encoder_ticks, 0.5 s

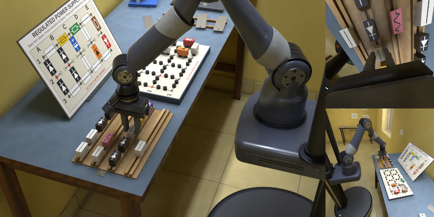R joints -24 45 87 0 48 -64, 483 191 25, 0 -1 -100, 100 -2 0, 28. Torso joints 520. Base. Camera 6 1090 909, 30 -72 -62, -94 -35 -4
1771,2558,3042,2044,2595,1315,28,520,0,0,2048

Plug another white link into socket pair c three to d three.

1771,2567,3043,2044,2585,1315,10,520,0,0,2048
